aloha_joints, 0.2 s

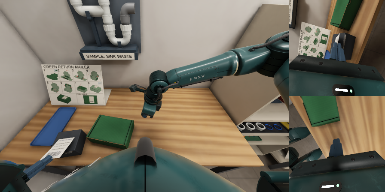R joints 104 22 -112 113 -86 57 10, 376 -1 188, 4 21 -98, 98 -18 0, 0. L joints 44 113 -128 124 62 51 90, 202 392 125, 85 -34 -40, -44 -6 -90, 0. Torso joints 434. Base. Head 0 45. Camera 111 0 584, 71 0 -71, 1 -100 0
[0.759, 1.969, -2.227, 2.159, 1.086, 0.890, 1.573, 0.00, 1.819, 0.377, -1.958, 1.976, -1.503, 1.000, 0.166, 0.00, 0.434, 0.000, 0.000, 0.000, 0.006, 0.785]

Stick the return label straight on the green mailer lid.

[0.678, 2.100, -2.161, 2.249, 0.999, 0.888, 1.633, 0.00, 1.818, 0.378, -1.959, 1.976, -1.504, 0.999, 0.166, 0.00, 0.434, 0.000, 0.000, 0.000, 0.005, 0.785]
